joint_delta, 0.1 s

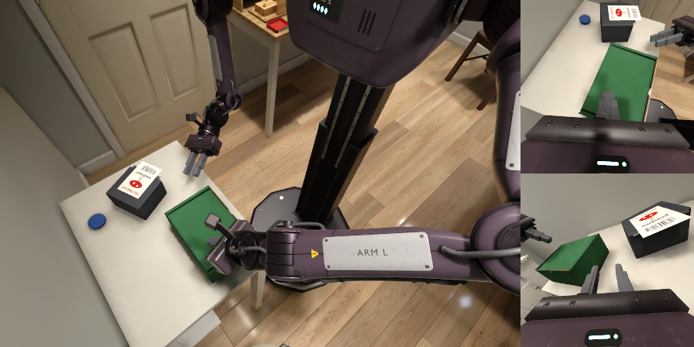R joints -6 47 -76 68 57 22 -98, 342 -268 64, 88 39 -27, 28 -89 -37, 30. L joints 61 30 -105 82 -23 3 -128, 463 -22 136, 10 -64 -76, -99 -15 -1, 0. Torso joints 946. Base. Camera 581 218 801, -43 -37 -83, -68 73 3

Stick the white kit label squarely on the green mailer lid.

R483504529477503554605500 L530477494454459548486501 B500500500
